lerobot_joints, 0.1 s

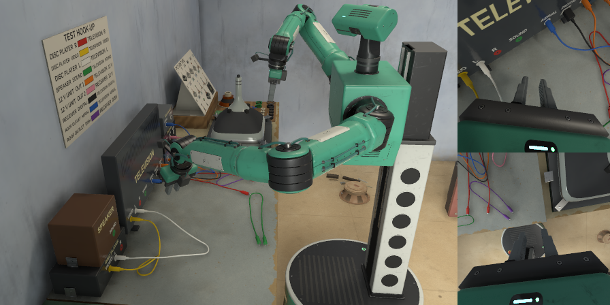R joints 139 52 -113 138 -66 79 -100, 374 -197 270, 14 0 -99, 0 -100 0, 30. L joints 98 55 -106 96 96 -50 -5, 684 276 107, 35 -34 -87, -70 -72 0, 22. Torso joints 530. Base. Camera 357 1402 809, 11 -89 -44, -99 -11 -2
{"right_j1.pos": 139.3, "right_j2.pos": 51.8, "right_j3.pos": -112.9, "right_j4.pos": 138.5, "right_j5.pos": -65.9, "right_j6.pos": 79.3, "right_j7.pos": -100.3, "right_grip.pos": 27, "left_j1.pos": 97.6, "left_j2.pos": 54.7, "left_j3.pos": -106.3, "left_j4.pos": 95.7, "left_j5.pos": 95.6, "left_j6.pos": -50.1, "left_j7.pos": -5.0, "left_grip.pos": 20, "t1.pos": 530.3, "forward.pos": 0.0, "left.pos": 0.0, "turn_left.pos": 0.0}

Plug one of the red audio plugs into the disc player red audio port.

{"right_j1.pos": 139.3, "right_j2.pos": 51.8, "right_j3.pos": -112.9, "right_j4.pos": 138.5, "right_j5.pos": -65.9, "right_j6.pos": 79.3, "right_j7.pos": -100.4, "right_grip.pos": 27, "left_j1.pos": 94.9, "left_j2.pos": 54.5, "left_j3.pos": -102.7, "left_j4.pos": 96.0, "left_j5.pos": 103.5, "left_j6.pos": -53.7, "left_j7.pos": -24.2, "left_grip.pos": 23, "t1.pos": 530.4, "forward.pos": 0.0, "left.pos": 0.0, "turn_left.pos": 0.0}
